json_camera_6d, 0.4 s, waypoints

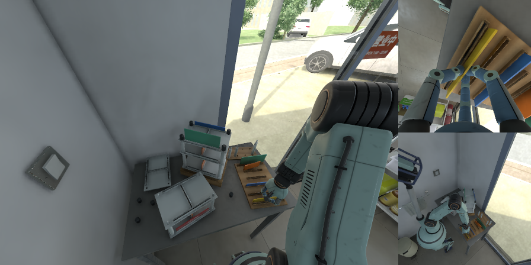R 364 341 693, 0 76 65, -12 -65 75, 0, tips 0 -9 146, 5 5 145, -5 5 145. Base. Camera 747, 0 -76 -65
{"arm": {"position": [0.364, 0.341, 0.693], "rotation": [-0.993, 0.075, -0.090, -0.117, -0.649, 0.752], "gripper": 0.000, "thumb": [0.000, -0.009, 0.146], "index": [0.005, 0.005, 0.145], "middle": [-0.005, 0.005, 0.145]}, "base": [0.000, 0.000, 0.000]}

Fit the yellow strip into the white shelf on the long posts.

{"arm": {"position": [0.350, 0.300, 0.654], "rotation": [-0.975, 0.144, -0.170, -0.223, -0.638, 0.737], "gripper": 0.060, "thumb": [0.000, 0.030, 0.110], "index": [-0.036, -0.021, 0.090], "middle": [0.037, -0.021, 0.087]}, "base": [0.000, 0.000, 0.000]}
